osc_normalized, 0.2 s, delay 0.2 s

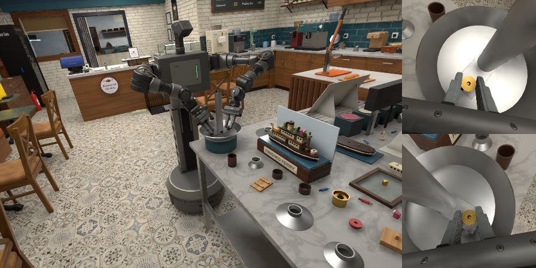R 524 3 124, 44 43 -79, 70 -72 1, 25. L 517 121 123, 35 -51 -79, -82 -57 0, 25. Base. Camera 1598 -412 680, -85 28 -44, 35 93 -9

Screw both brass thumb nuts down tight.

[0.001, -0.002, 0.000, -0.001, 0.002, -0.303, 0.75, -0.002, -0.002, 0.003, 0.002, -0.006, -0.554, 0.74, 0.000, 0.000, 0.000]
